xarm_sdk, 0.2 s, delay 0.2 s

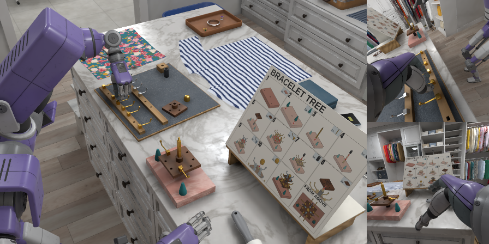R 474 -220 1041, 20 74 -64, 91 11 41, 96, tips 15 -12 123, 21 106 124, 4 106 125, -13 107 122. L 325 481 957, -15 -7 -99, -43 90 0, 10, tips 15 -29 124, 15 -65 126, 7 -43 74, -10 -40 66. Base. Camera 388 -826 1904, 11 76 -64, 99 -15 0
right.set_servo_cartesian([473.9, -220.1, 1041.3, 147.5, -40.8, 119.6])
right.set_gripper_position(850)
right.move_thumb(15.0, -12.1, 123.1)
right.move_index(21.1, 105.7, 124.2)
right.move_middle(4.0, 106.4, 125.3)
right.move_ring(-12.5, 106.7, 121.6)
left.set_servo_cartesian([324.9, 480.8, 957.2, 179.9, -9.2, -154.7])
left.set_gripper_position(90)
left.move_thumb(14.9, -29.1, 124.0)
left.move_index(15.4, -65.1, 125.6)
left.move_middle(6.5, -43.3, 74.2)
left.move_ring(-9.8, -39.8, 65.7)
base.move(0.0, 0.0, 0.0)

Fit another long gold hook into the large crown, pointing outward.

right.set_servo_cartesian([473.7, -220.2, 1041.4, 147.5, -40.8, 119.6])
right.move_thumb(14.9, -12.0, 123.1)
right.move_index(21.1, 105.6, 124.3)
right.move_middle(3.9, 106.3, 125.3)
right.move_ring(-12.6, 106.7, 121.6)
left.set_servo_cartesian([319.8, 478.5, 942.1, 180.0, -9.2, -154.6])
left.set_gripper_position(88)
left.move_thumb(14.9, -29.0, 124.0)
left.move_index(15.2, -64.7, 125.2)
left.move_middle(6.3, -43.3, 74.0)
left.move_ring(-9.8, -39.9, 65.4)
base.move(0.0, -0.1, 0.0)
